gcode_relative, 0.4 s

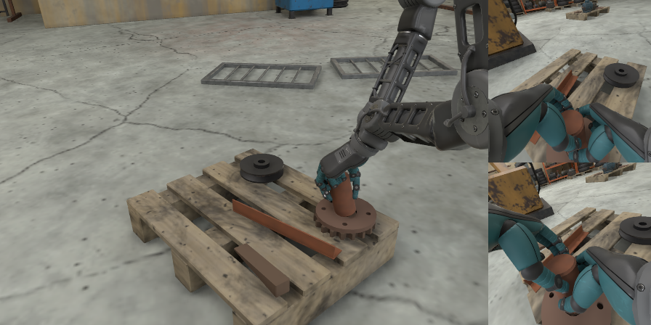R 59 -16 201, 10 70 -70, 90 -37 -24, 45, tips 14 16 125, 23 75 126, 5 77 125, -10 43 56. L 74 -17 245, -21 -36 -91, -98 4 21, 44, tips 14 -13 124, 24 -72 125, 5 -72 126, -10 -43 56. Base. Camera 397 814 780, -9 -87 -48, -99 13 -4

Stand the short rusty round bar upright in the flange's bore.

T1 G91 G1 X-8.4 Y2.4 Z-2.8 A-2.5 B-10.7 C0.3 S30.4
T2 G91 G1 X-16.2 Y3.8 Z-0.4 A-2.7 B-10.4 C0.7 S29.1
